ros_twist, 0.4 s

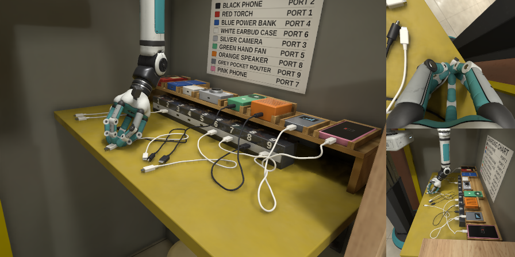R 308 -50 15, -59 -25 -77, -14 97 -20, 10, tips 0 -15 146, 9 -3 143, 10 11 146, -3 10 143, -9 -7 144. Base. Camera 27 -681 300, 62 71 -34, 77 -64 5

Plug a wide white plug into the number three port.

twist: {linear: {x: 0.003, y: 0.000, z: 0.029}, angular: {x: 0.00, y: 0.00, z: 0.00}}
gripper: {position: 0.000}
thumb: {thumb_x: 0.000, thumb_y: 0.000, thumb_z: 0.000}
index: {index_x: 0.005, index_y: 0.000, index_z: 0.003}
middle: {middle_x: 0.003, middle_y: 0.004, middle_z: 0.002}
ring: {ring_x: 0.000, ring_y: 0.000, ring_z: 0.000}
little: {little_x: -0.003, little_y: 0.001, little_z: 0.002}
cmd_vel: {linear: {x: 0.000, y: 0.000}, angular: {z: 0.000}}
